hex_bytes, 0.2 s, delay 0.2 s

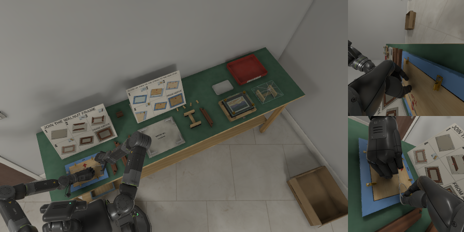R -474 1673 495, 0 100 0, -94 0 35, 0, tips 15 42 126, 18 51 126, 6 44 67, -10 42 59, -21 41 53. L -554 1682 437, 2 76 65, -100 0 3, 5, tips 14 -32 125, 16 -60 125, 7 -43 74, -10 -40 66, -21 -39 60. Base. Camera 1709, 1 89 46, 100 -1 0

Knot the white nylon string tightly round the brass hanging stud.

76D7837F886F7F1786FFF800800800800800800800800800800800800800800800800800800800800800F34800800800800800800800800800800800800800800800800800800
